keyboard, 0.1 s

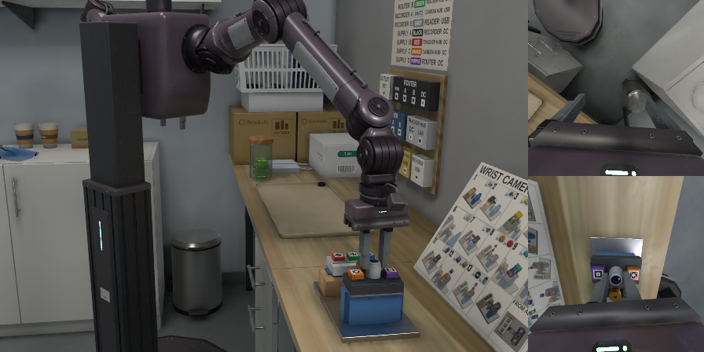R 211 402 947, 0 100 1, -97 0 -25, 26. L -355 309 2067, 0 100 0, -74 0 68, 110. Base. Camera 1284, 0 24 97, 100 0 0

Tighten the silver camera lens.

R> e12 x4
